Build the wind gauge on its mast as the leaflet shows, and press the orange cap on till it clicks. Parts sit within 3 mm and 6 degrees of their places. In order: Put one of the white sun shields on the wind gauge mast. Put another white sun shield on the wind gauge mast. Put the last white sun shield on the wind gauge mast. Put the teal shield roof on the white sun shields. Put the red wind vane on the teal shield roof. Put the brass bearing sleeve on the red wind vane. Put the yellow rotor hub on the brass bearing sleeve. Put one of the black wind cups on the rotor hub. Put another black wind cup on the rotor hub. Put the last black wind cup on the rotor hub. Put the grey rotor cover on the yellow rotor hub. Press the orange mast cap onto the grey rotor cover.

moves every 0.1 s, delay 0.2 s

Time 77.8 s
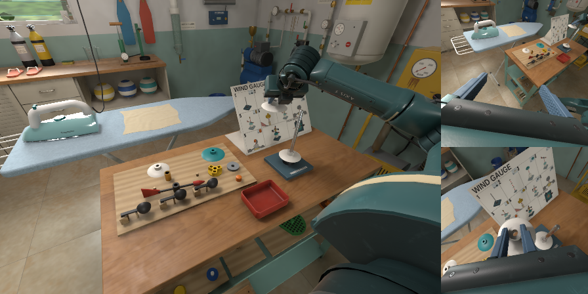C535 R545561405501568573600502497024e601542317 L370536245519553583596508473110e387564159 E465536

R499500500
R502500500
R515501500
R530501500
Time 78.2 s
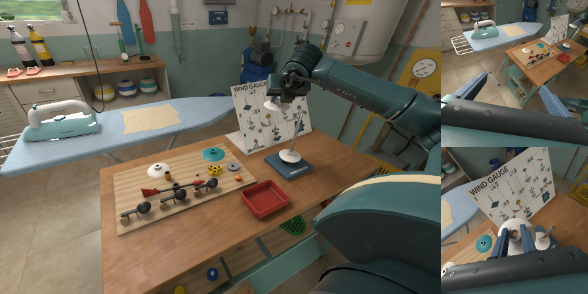C535 R546561405501568573600501497024e601542317 L371536245519553582596508473110e387564159 E465536

R543501500
R548501500
R539504500
R524508500
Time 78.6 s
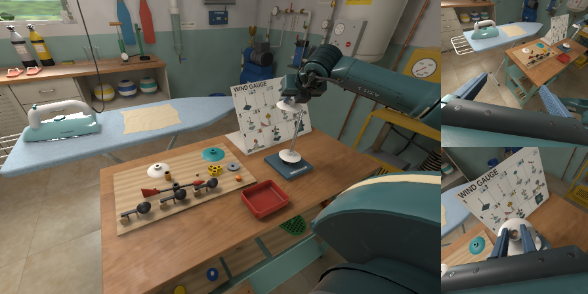C535 R561562405501568573600501497024e608535307 L370536245519553583596508473110e387564159 E465536

R510512500
R504514500
R500519500
R500525500
